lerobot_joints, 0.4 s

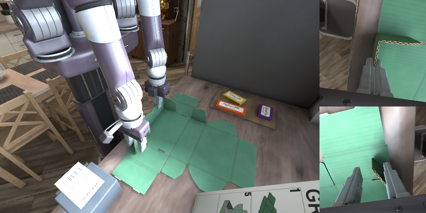R joints 5 38 38 90 2 15 -98, 419 -222 57, -1 1 -100, -100 -3 1, 41. L joints -33 39 35 90 -2 15 -54, 372 -10 62, 0 1 -100, 100 4 0, 2. Torso joints 950. Base. Camera 652 -429 497, -41 63 -66, 85 53 -2
{"right_j1.pos": 5.3, "right_j2.pos": 38.3, "right_j3.pos": 37.8, "right_j4.pos": 89.7, "right_j5.pos": 1.6, "right_j6.pos": 14.7, "right_j7.pos": -98.3, "right_grip.pos": 43, "left_j1.pos": -32.6, "left_j2.pos": 39.3, "left_j3.pos": 35.4, "left_j4.pos": 90.0, "left_j5.pos": -1.7, "left_j6.pos": 15.3, "left_j7.pos": -53.6, "left_grip.pos": 3, "t1.pos": 950.1, "forward.pos": 0.0, "left.pos": 0.0, "turn_left.pos": 0.0}

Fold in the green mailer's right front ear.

{"right_j1.pos": -3.5, "right_j2.pos": 41.1, "right_j3.pos": 35.5, "right_j4.pos": 85.7, "right_j5.pos": 0.6, "right_j6.pos": 17.8, "right_j7.pos": -88.6, "right_grip.pos": 43, "left_j1.pos": -32.6, "left_j2.pos": 39.3, "left_j3.pos": 35.4, "left_j4.pos": 90.1, "left_j5.pos": -0.9, "left_j6.pos": 15.5, "left_j7.pos": -55.2, "left_grip.pos": 0, "t1.pos": 950.1, "forward.pos": 0.1, "left.pos": 0.0, "turn_left.pos": 0.0}
